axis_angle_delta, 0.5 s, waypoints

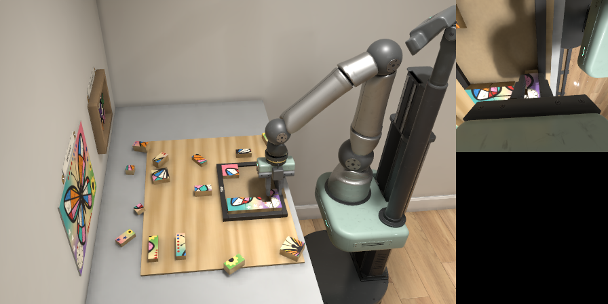R 339 112 41, 0 9 -100, -100 0 0, 26. Base. Camera 597 1153 1066, -8 -77 -63, -100 10 1

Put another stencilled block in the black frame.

position: 0.0 0.0 -0.1; rotation: 0.60 0.66 0.45 0.2; gripper: 4.1
base: 0.0 -0.1 0.0
